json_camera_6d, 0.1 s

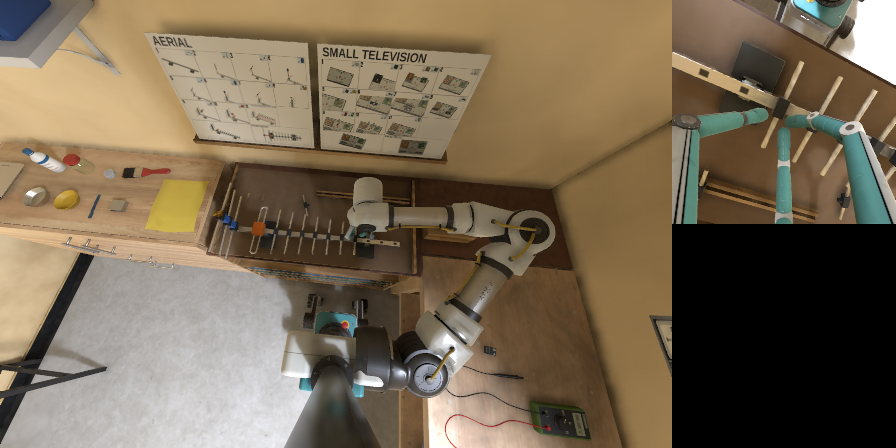R 71 37 875, -6 40 91, -98 -20 3, 17, tips 0 -28 198, 7 4 199, -7 4 200. Base. Camera 934, 0 -36 -93
{"arm": {"position": [0.071, 0.037, 0.875], "rotation": [-0.189, 0.895, -0.405, -0.980, -0.196, 0.026], "gripper": 0.017, "thumb": [0.000, -0.028, 0.198], "index": [0.007, 0.004, 0.199], "middle": [-0.007, 0.004, 0.200]}, "base": [0.000, 0.000, 0.000]}

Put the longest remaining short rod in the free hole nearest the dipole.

{"arm": {"position": [0.106, 0.006, 0.876], "rotation": [-0.491, 0.815, -0.307, -0.870, -0.476, 0.128], "gripper": 0.019, "thumb": [0.000, -0.031, 0.199], "index": [0.007, 0.004, 0.199], "middle": [-0.007, 0.004, 0.200]}, "base": [0.000, 0.000, 0.000]}
